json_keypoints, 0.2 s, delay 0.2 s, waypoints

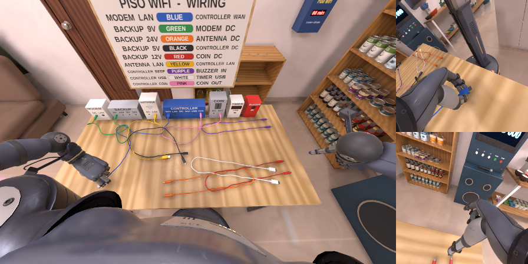R 451 -420 163, 34 3 -94, 10 -100 0, 72, tips 15 -12 123, 15 106 124, 6 43 74, -10 40 66, -21 39 60. L 184 452 39, -10 3 -99, 22 98 0, 10, tips 15 -36 124, 23 -61 125, 6 -61 125, -10 -41 57, -22 -41 51. Base. Head 13 54. Camera 121 17 621, 57 13 -81, 22 -97 0
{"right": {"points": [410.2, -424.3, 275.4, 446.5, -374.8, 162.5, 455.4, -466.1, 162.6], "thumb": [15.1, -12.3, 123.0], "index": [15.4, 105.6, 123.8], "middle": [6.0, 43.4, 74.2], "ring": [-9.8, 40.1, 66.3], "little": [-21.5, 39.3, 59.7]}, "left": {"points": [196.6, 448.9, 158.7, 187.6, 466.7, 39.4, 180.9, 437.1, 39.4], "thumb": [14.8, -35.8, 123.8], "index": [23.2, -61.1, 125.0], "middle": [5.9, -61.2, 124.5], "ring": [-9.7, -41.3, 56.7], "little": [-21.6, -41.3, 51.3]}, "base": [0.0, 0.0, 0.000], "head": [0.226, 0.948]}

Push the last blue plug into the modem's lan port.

{"right": {"points": [410.4, -424.3, 275.1, 446.2, -374.8, 162.2, 455.9, -465.1, 162.3], "thumb": [14.9, -12.0, 123.1], "index": [15.6, 105.6, 124.2], "middle": [6.0, 43.4, 74.1], "ring": [-9.8, 40.2, 66.1], "little": [-21.3, 39.3, 59.7]}, "left": {"points": [219.4, 464.8, 213.4, 209.7, 481.1, 94.4, 200.8, 463.2, 94.4], "thumb": [18.0, -61.2, 113.0], "index": [21.2, -47.3, 120.1], "middle": [5.4, -49.7, 119.3], "ring": [-10.1, -43.7, 55.6], "little": [-21.3, -41.1, 51.1]}, "base": [0.1, 0.0, -0.001]}
